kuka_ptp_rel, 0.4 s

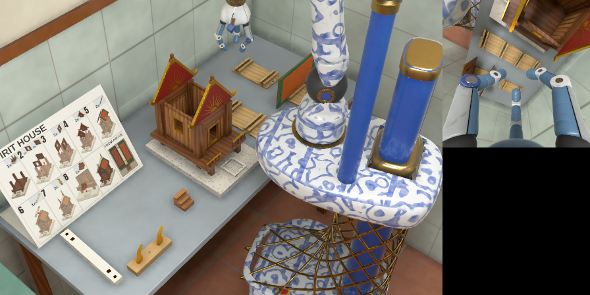R joints -14 3 -39 118 3 60 -9, 381 -135 346, 0 1 -100, 96 -29 0, 40, tips 0 -28 147, 24 14 147, -24 14 147. Torso joints 573. Base. Camera -162 1260 1408, 27 -65 -71, -92 -39 0

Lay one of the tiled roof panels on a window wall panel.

PTP_REL {A1 7.81, A2 -1.69, A3 -6.25, A4 8.91, A5 -1.08, A6 -7.49, A7 -13.65}
GRIP(40.3)
